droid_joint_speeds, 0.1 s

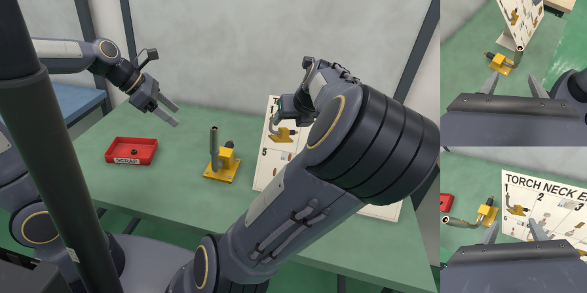R joints -28 -5 -28 107 -5 41 153, 470 -248 263, 59 25 -77, 39 -92 0, 65. L joints -43 0 -25 112 19 47 117, 400 56 262, 28 -63 -73, -91 -41 0, 65. Torso joints 487. Base. Camera -227 -261 662, 78 23 -59, 29 -96 1

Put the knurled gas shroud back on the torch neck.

[0.00, 0.00, 0.00, 0.00, 0.00, 0.00, 0.00, 0.41, 0.01, -0.05, -0.01, 0.02, -0.03, 0.03, 0.00, 0.41, 0.000, 0.000, 0.000, 0.00]
